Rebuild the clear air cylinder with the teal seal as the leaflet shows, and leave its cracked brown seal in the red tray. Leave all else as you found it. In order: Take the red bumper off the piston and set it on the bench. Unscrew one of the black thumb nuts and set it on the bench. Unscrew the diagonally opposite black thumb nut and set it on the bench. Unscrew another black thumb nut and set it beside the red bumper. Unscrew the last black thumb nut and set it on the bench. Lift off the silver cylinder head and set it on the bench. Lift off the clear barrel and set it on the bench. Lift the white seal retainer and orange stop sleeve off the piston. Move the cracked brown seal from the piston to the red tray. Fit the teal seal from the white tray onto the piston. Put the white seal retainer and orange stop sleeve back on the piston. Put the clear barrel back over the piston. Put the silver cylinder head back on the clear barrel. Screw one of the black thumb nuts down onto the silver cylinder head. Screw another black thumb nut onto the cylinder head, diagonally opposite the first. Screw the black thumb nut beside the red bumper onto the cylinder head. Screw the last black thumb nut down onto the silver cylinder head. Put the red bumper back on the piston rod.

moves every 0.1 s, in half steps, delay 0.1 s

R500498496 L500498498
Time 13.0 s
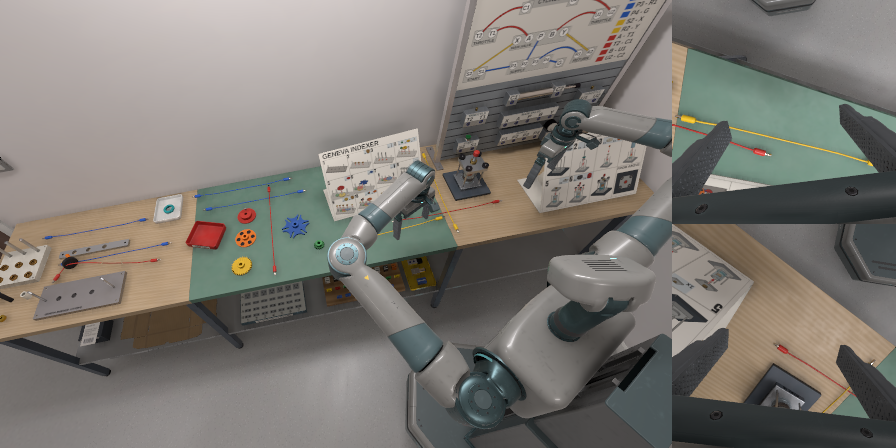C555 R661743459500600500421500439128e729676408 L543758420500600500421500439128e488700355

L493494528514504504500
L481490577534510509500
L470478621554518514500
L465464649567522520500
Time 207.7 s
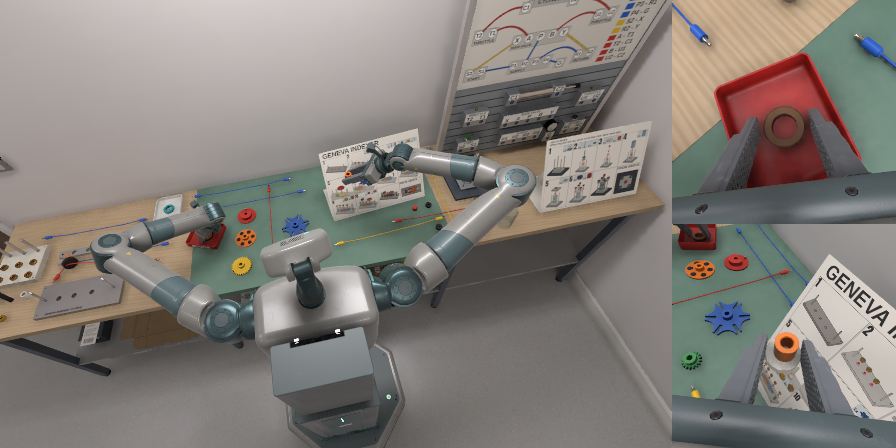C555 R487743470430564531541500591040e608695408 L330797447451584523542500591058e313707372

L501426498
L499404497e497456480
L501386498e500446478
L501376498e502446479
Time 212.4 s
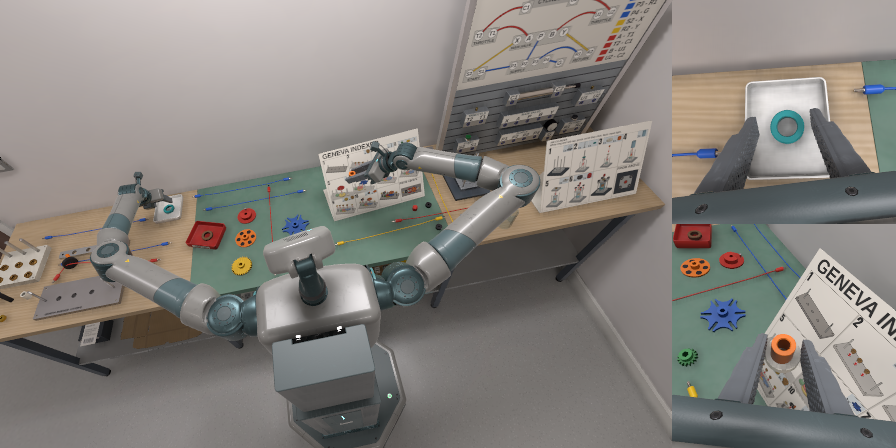C555 R490742472431564533542500591040e611695408 L276785485485584552596500527061e310714369

hold
hold
L503498499
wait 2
L500510504
L499526508
L498542510e512518530
L498552510
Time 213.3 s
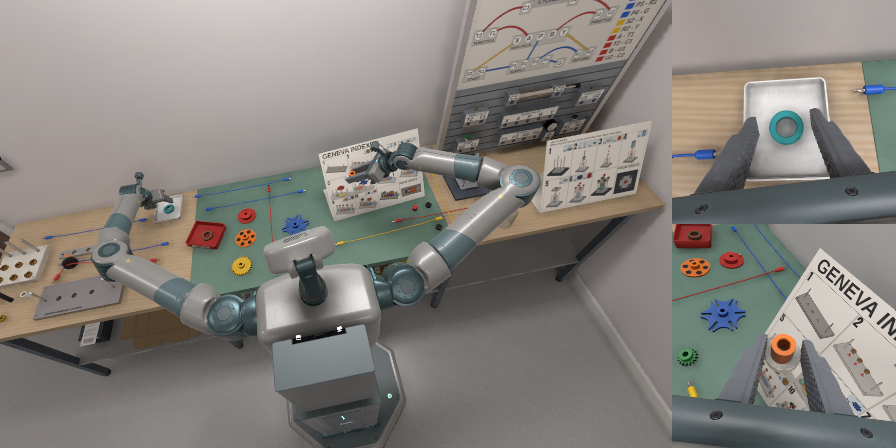C555 R490742472431564533542500591040e611695408 L276787486485584552596500527061e311715370

L498552506
L501544503
L501530498
hold
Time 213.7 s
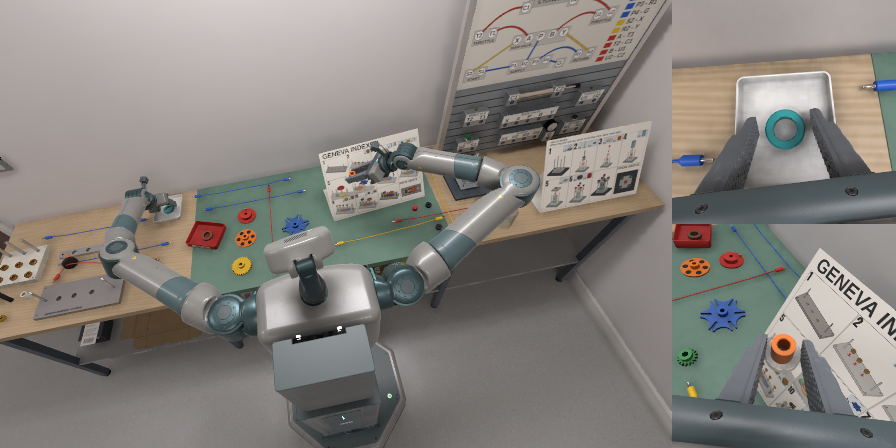C555 R490743472431564533542500591040e611695408 L276795487486584552596500527061e312718373

hold
hold
L501498498500500500485
hold
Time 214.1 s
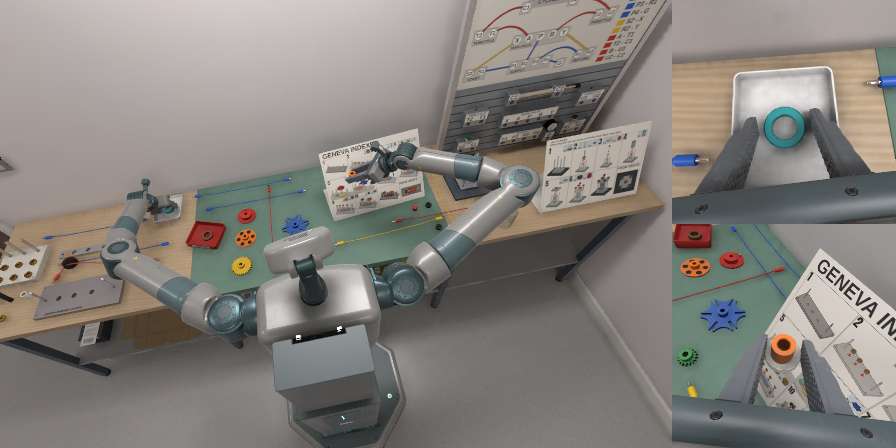C555 R490742472431564533542500591040e611695408 L276797487485584552596500527061e312720374

hold
hold
hold
hold
L503474497
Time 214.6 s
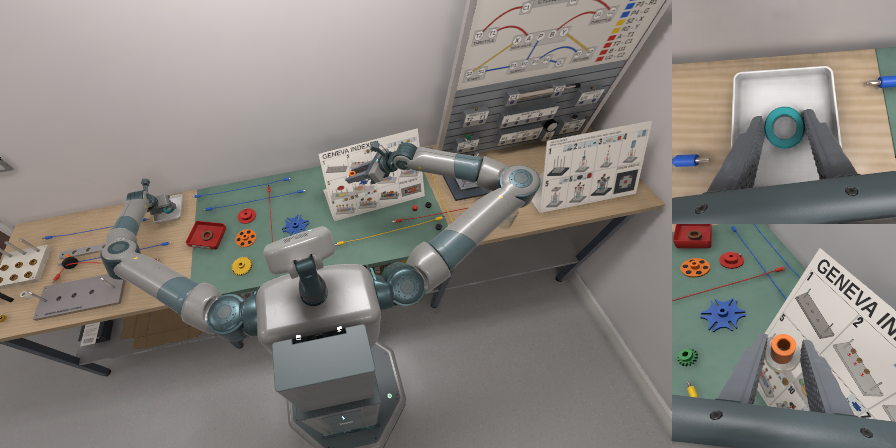C555 R490742472431564533542500591040e611695408 L276797487486584552596500527047e312720374

L502448494
L504418484
L509406465
L515414425
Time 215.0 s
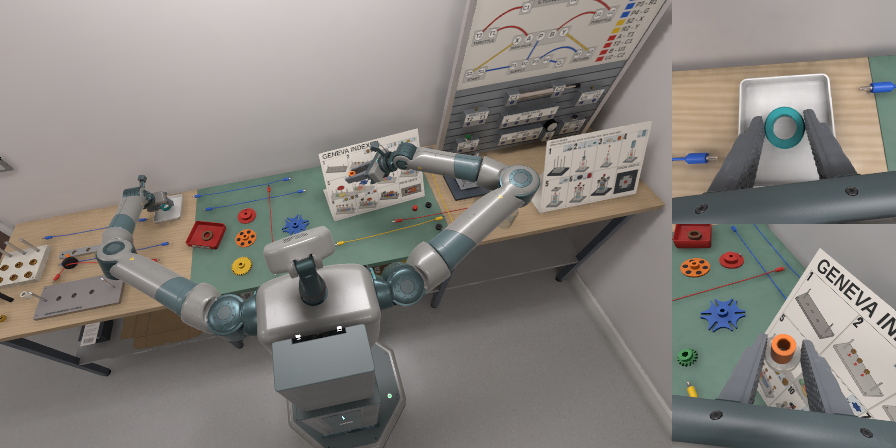C555 R490743472431564532542500591040e611695408 L276789486485584552596500527047e312717372

L523432385
L528446355
L530452343e462496332
L532456339
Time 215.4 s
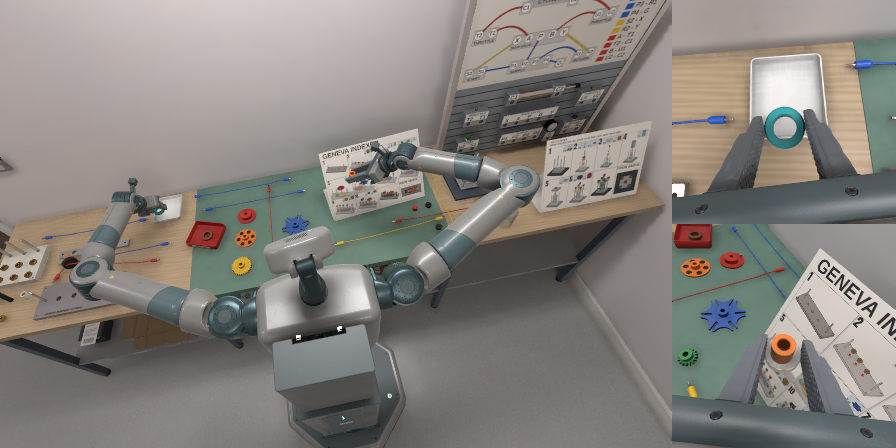C555 R490742472431564532542500591040e611695408 L279778468485584553596500527047e305711353

L534456340
L535458340
L533458346
L528464367
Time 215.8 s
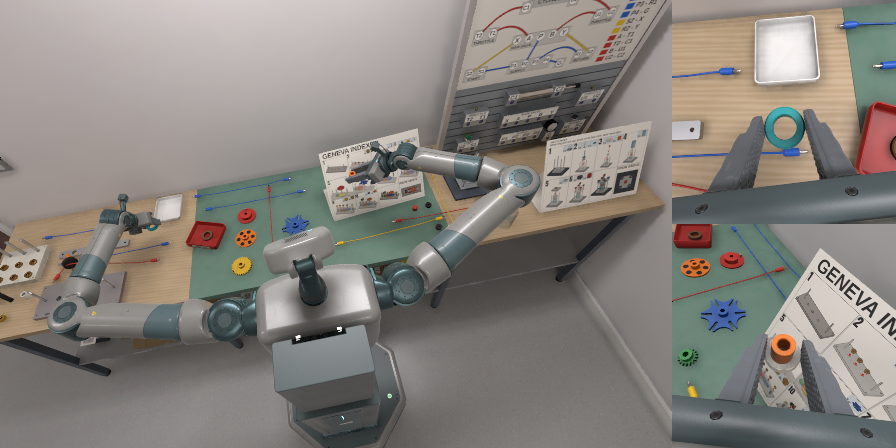C555 R490742472431564532542500591040e611695408 L284771443485584553596500527047e301715325

L522472395
L513482435
hold
hold
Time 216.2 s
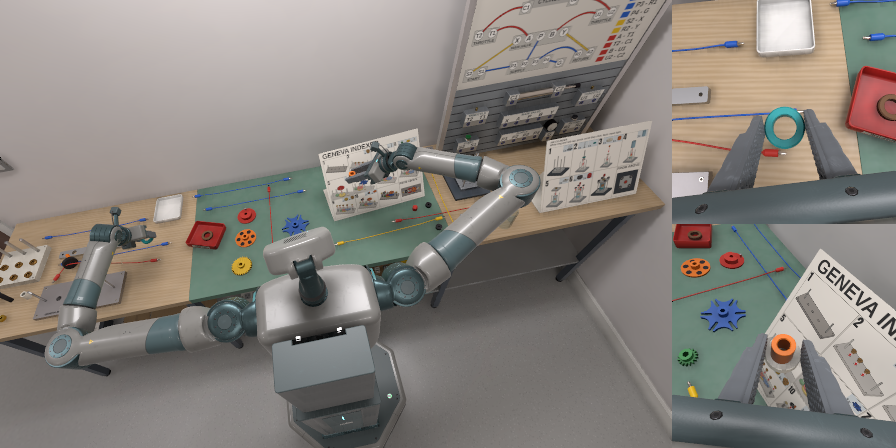C555 R490742471431564533542500591040e611695408 L287767427485584553596500527047e302723308

hold
hold
hold
B500498500
B500493499
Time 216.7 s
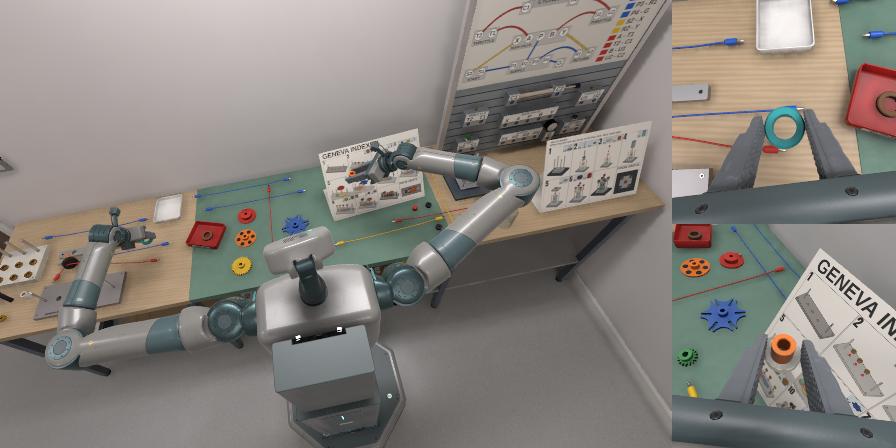C555 R490742472431564533542500591040e611695408 L287767426486584552596500527047e303723307

B501486497
B502477496
B503469495
B503462494
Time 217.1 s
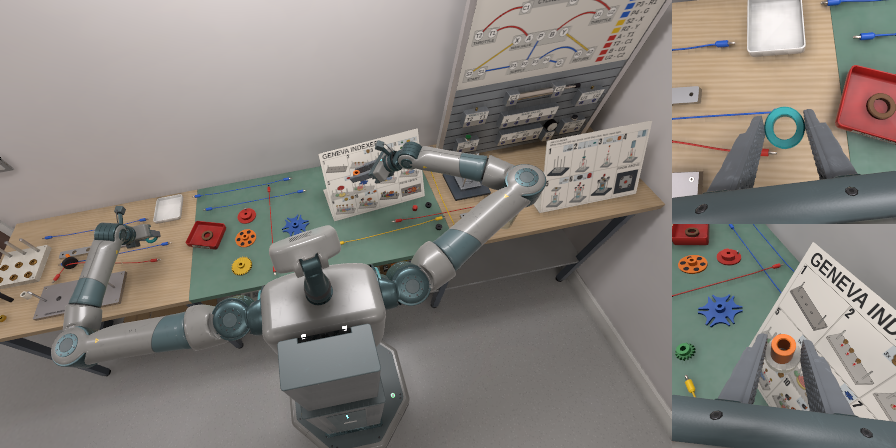C555 R496742473431565533543499590040e617695408 L293767429486584552596499526047e308723309

B503456492
L501498496 B503451491
B504445491
B505440490
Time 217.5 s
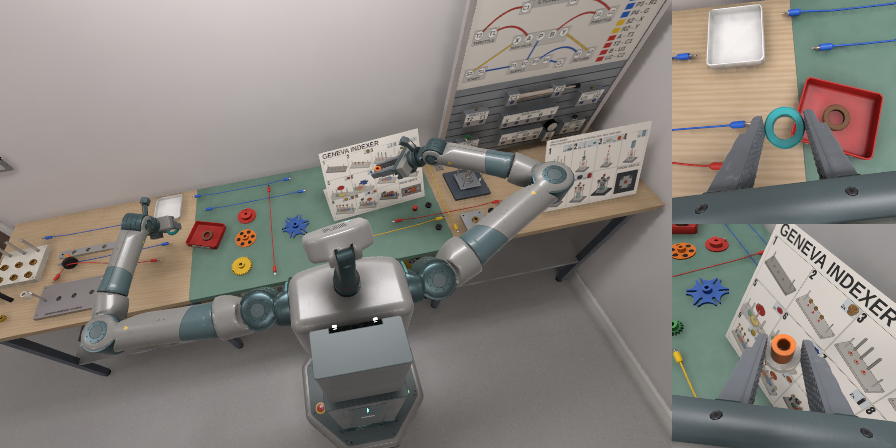C555 R518742477432564535545500589040e637695410 L314767437487584553597500524047e326723318

B505436489
B504433488
B504430488
B505429488
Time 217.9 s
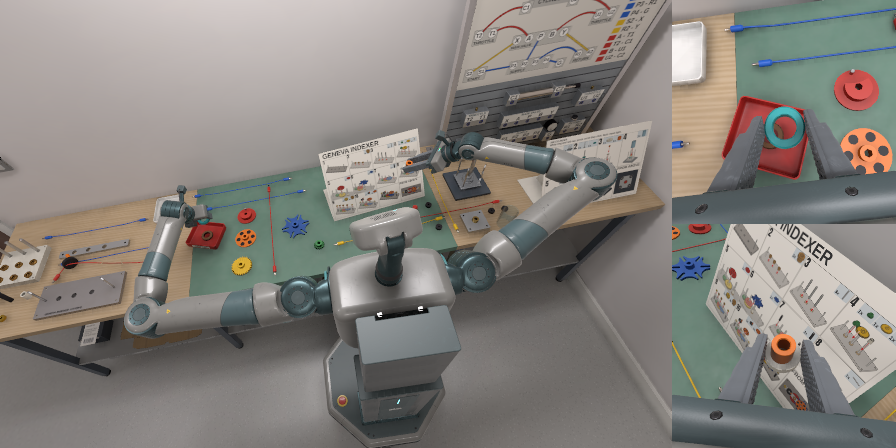C555 R549743482433564537548500588040e666695411 L344767449489584553598500521047e352723329

B505428488
B505429488
B505430488
B505432489
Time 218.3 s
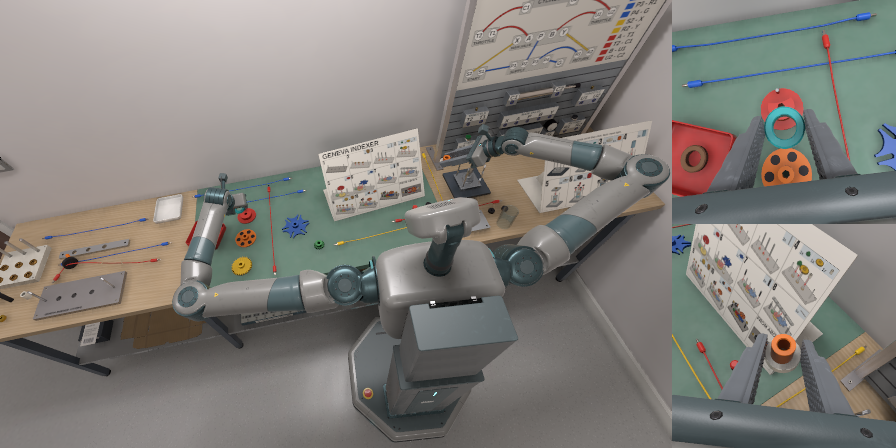C555 R585743487434564539551500586040e699695412 L379767461491584553598500518047e383723341

B505434489
B504438489
B504443490
B504448491
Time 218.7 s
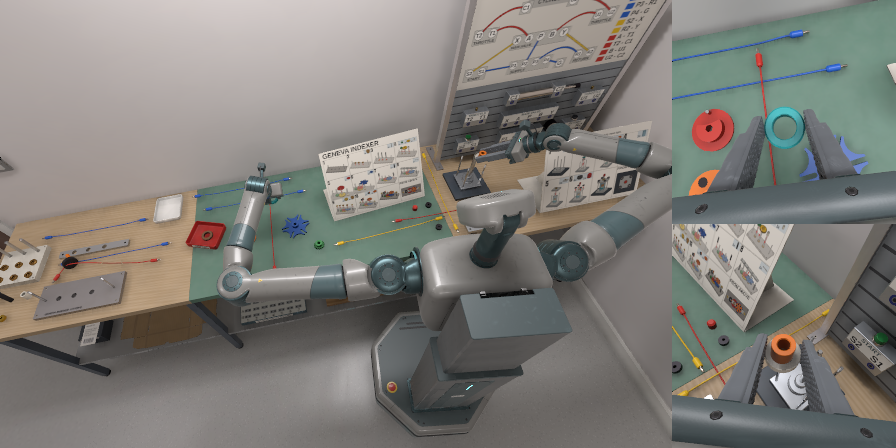C555 R619743490435564541554500584040e730695411 L412767471492584554599500514047e411723351

B504453492
B503460493
B502467495
B502474496
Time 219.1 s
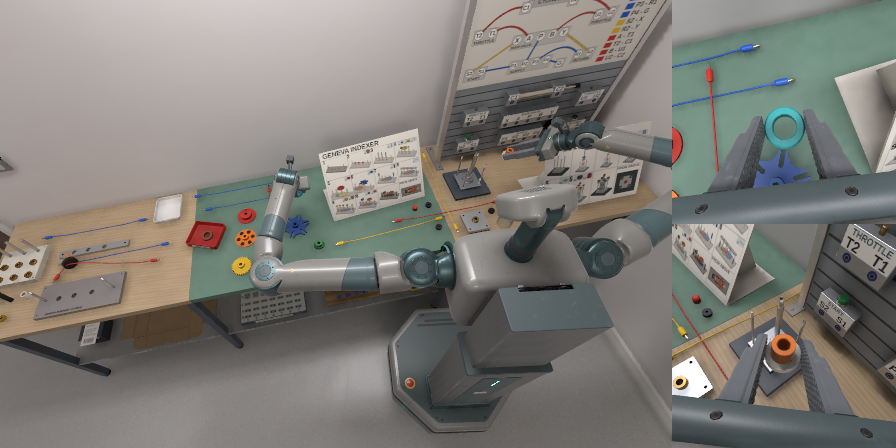C555 R643743492436564543556500583040e752695410 L436767478494584554599500512047e432723358

B501482497
B501490498
hold
hold
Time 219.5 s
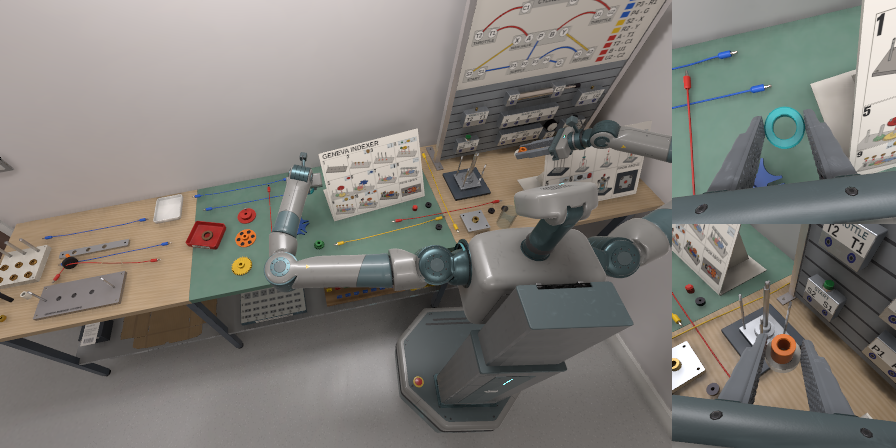C555 R653743492437564543557500582040e761695409 L446766480494584554599500511047e441723360

hold
hold
hold
L508472500500502500500
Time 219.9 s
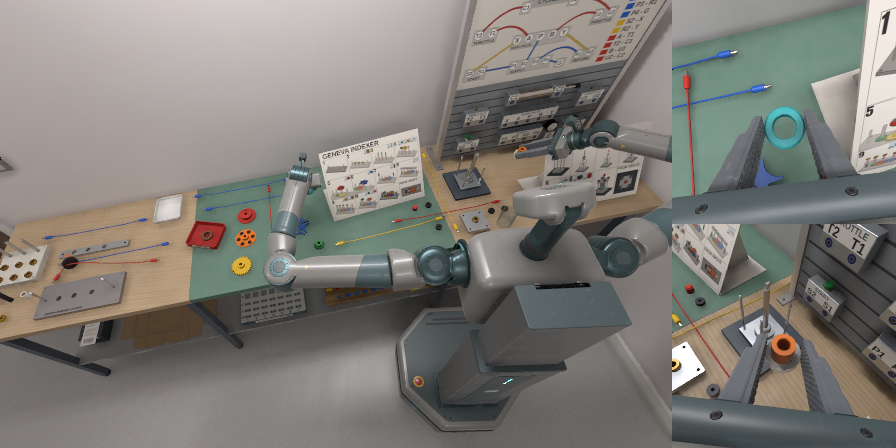C555 R652742492437564544557500582040e761695409 L445767480494584554599500511047e440723360

L512446500500504500500
L518406501500508500500
L526378501500512500500
L532354502500514502500
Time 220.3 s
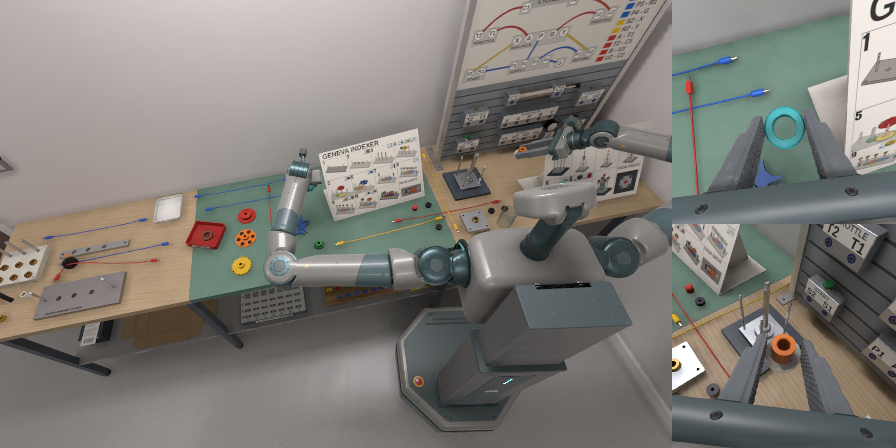C555 R653742492437564544557500582040e761695409 L447760481496584554600500509047e441722361

L538346501500516502500
L558352505500516500500
L582368509500518500500
L613402513500518500500
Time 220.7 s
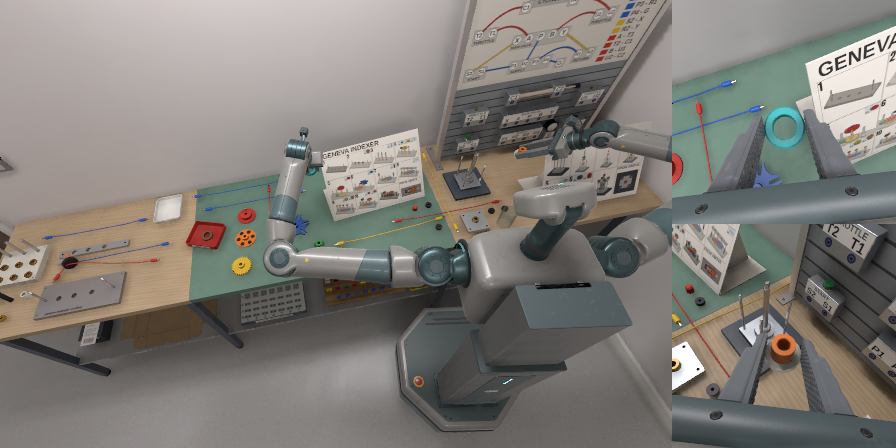C555 R653742492437564544557500582040e761695409 L452736481500584554600500500047e441716368

L637434516500518500500e514442558
L653466519500518500500
L659482518500516500500
L661494518500516500500
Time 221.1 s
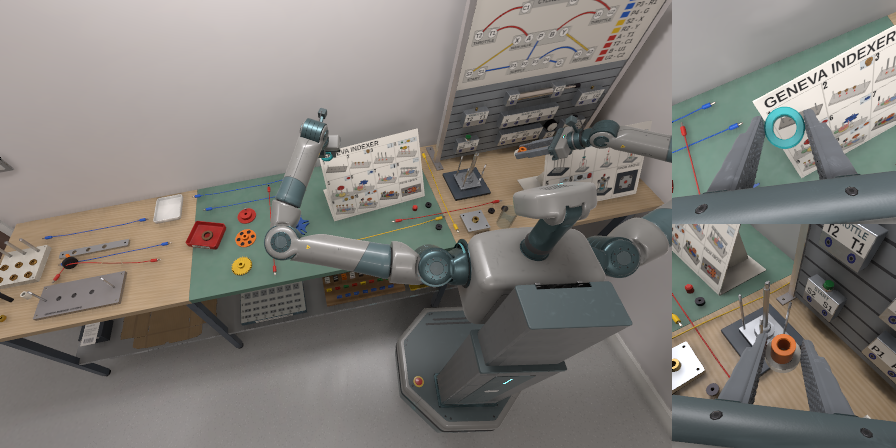C555 R653743492437564544557500582040e761695409 L473724484505584554600500490047e443707378

L663498519500516500500
L663498521500516498500
L663500519500516498500e537446582
L663498519500518498500e543444585
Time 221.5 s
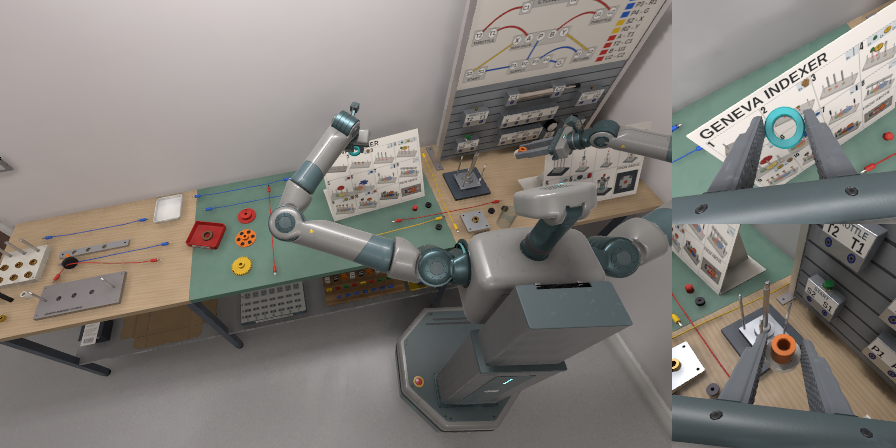C555 R653742492437564544557500582040e761695409 L502723488510584553598501481047e448697392

L663500519500518500500e550440589
L663500521500516500500e557442594
L663502521500516498500e565448598
L661504520500516498500e573450599
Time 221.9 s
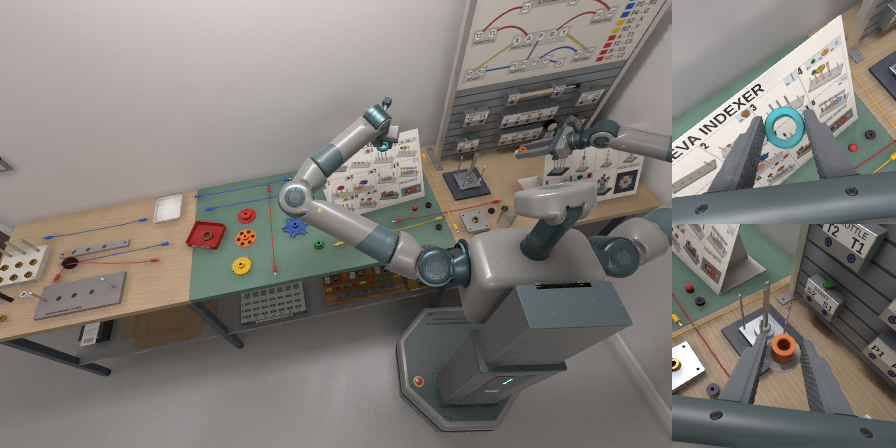C555 R653742492437564544557500582040e761695409 L526723492514584552596501473047e454689403

L661510518500516498500e579456598
L659518518500516498500e585462600
L659526518500516498500e591470599
L657532520500516498500e595478598
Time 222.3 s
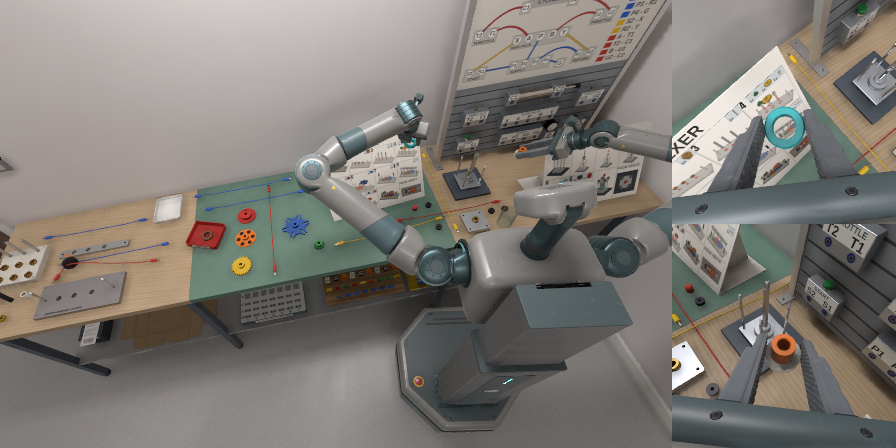C555 R653743492437564544557500582040e761695409 L552725495518584551594501465047e467681420

L657538520502516498500e602486597
L655542519502516498500e606492593
L655542517502516498500e613498591
L655542517500518498500e618502586
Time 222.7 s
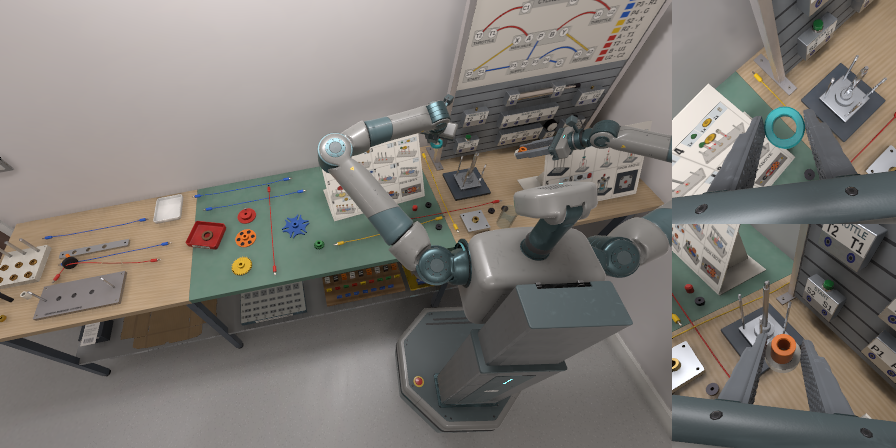C555 R653743492437564544557500582040e761694409 L578731499523584549590500457047e483678435

L653540519500518498500
L651540519500516498500
L641540519502514498500
L612540513502512498500
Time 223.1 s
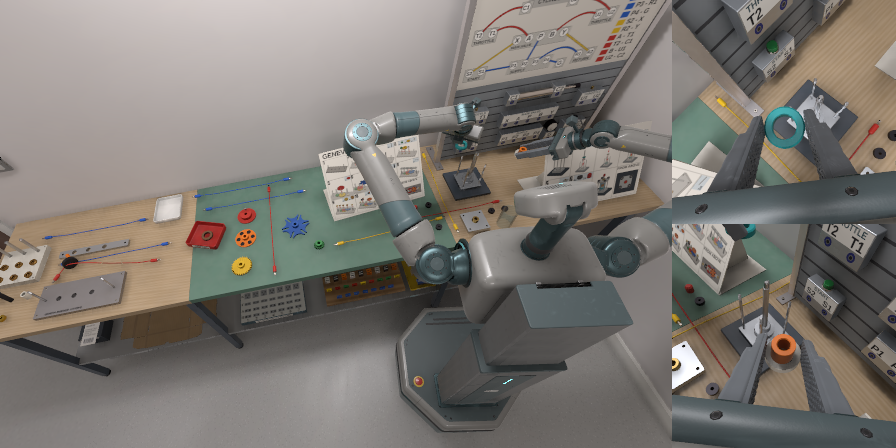C555 R653743492437564544557500582040e761694409 L604738503528584546586500448047e503678449

L578536509
L540524504
L516512501
hold
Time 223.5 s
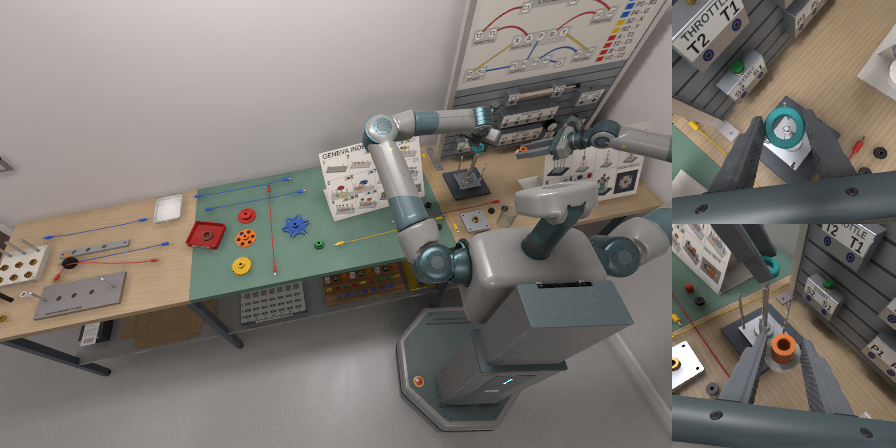C555 R653743492437564543557500582040e761694409 L620745505530584545583500444047e516682456

hold
hold
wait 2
L494498497
Le498496498
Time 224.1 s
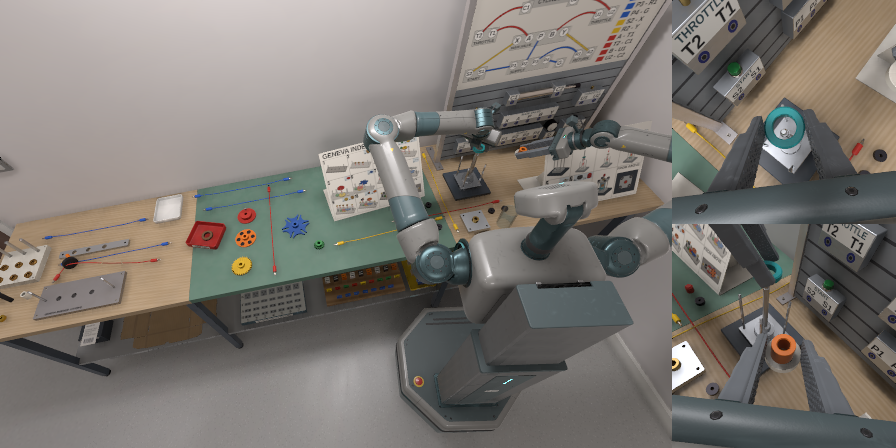C555 R653743492437564544557500582040e761694409 L620745505531584545583500444047e516682456

L494498499
hold
hold
L496498497
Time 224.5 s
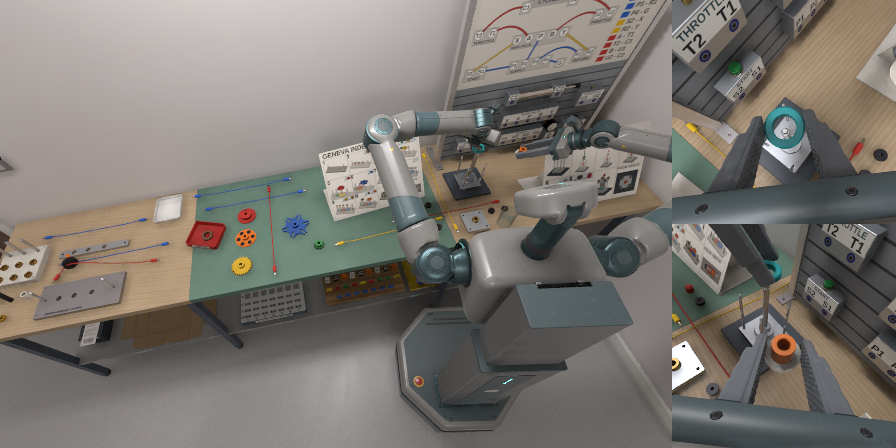C555 R653743492437564544557500582040e761695409 L620745505531584545583500444047e516681456

hold
L496502497
L496520497
L496544497
L496578497
L498604498
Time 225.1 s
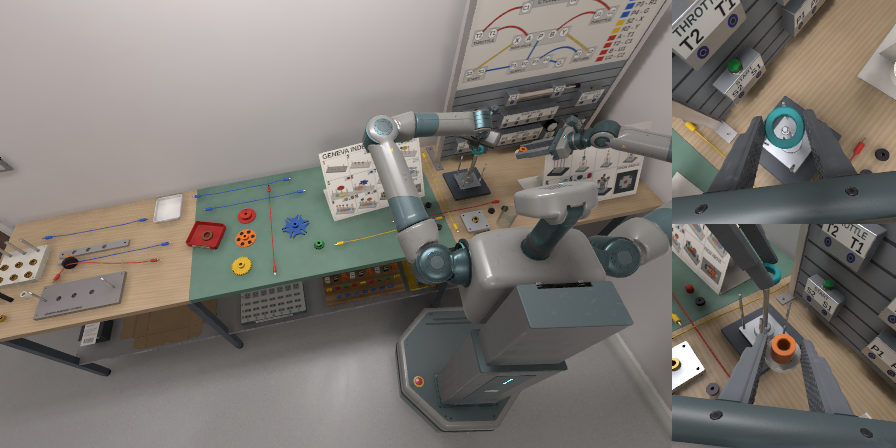C555 R653742492437564544557500582040e761695409 L619748505531584545583500444047e516683456

L498622498e505572525
L498628498e510574524
L499620496
L499604496
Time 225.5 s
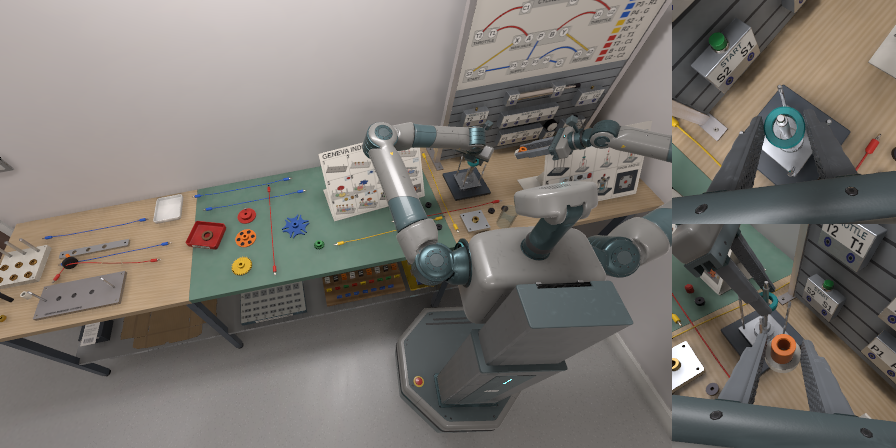C555 R653743492437564543557500582040e761694409 L619767505530584545583500444048e516693460

L498576498
L498554498
L498538498
L496532497
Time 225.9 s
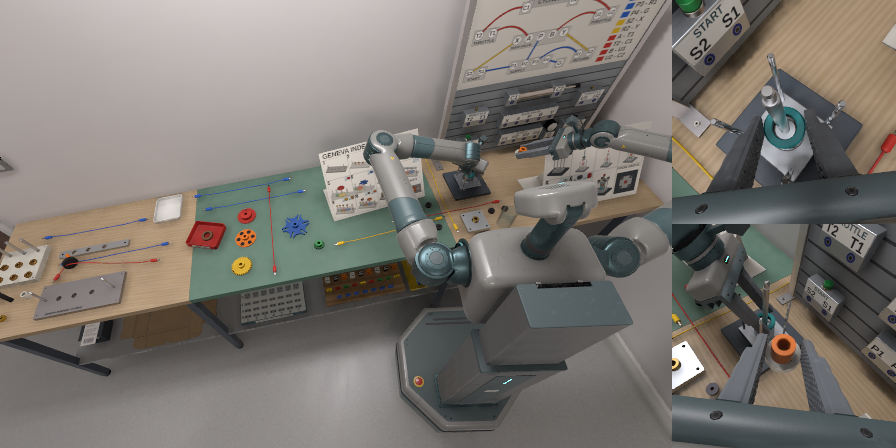C555 R653743492437564543557500582040e761695409 L619781505531584545583500444048e517703463

L496522497
L496516497500500500512
hold
hold
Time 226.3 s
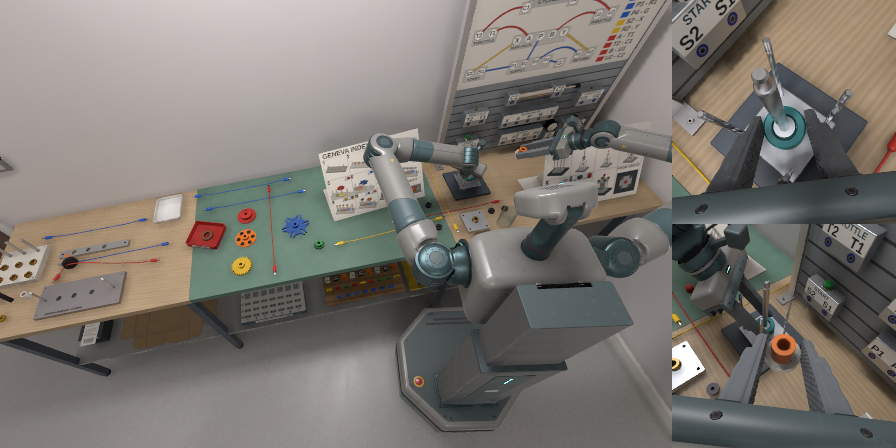C555 R653743492437564544557500582040e761695409 L619786505531584545583500444061e517707463

hold
hold
hold
hold
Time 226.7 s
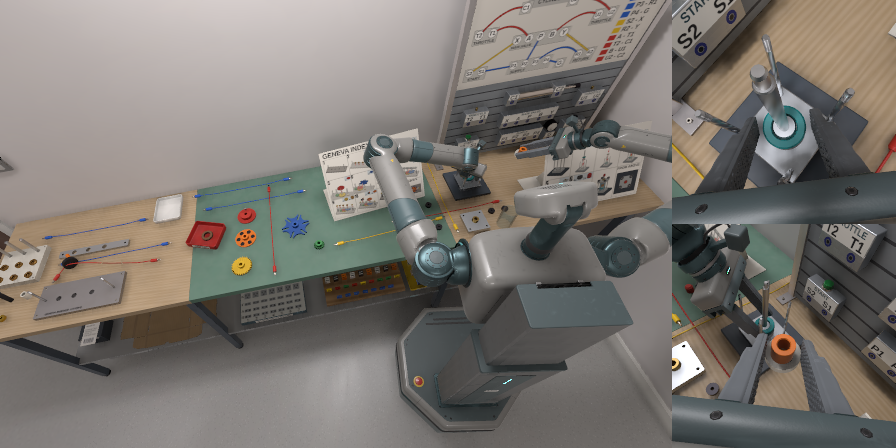C555 R653742492437564544557500582040e761695409 L619786505531584545583500444061e517707463

L498476498e500482498
L498448498e501460494
L498406498
R494498499 L498376498
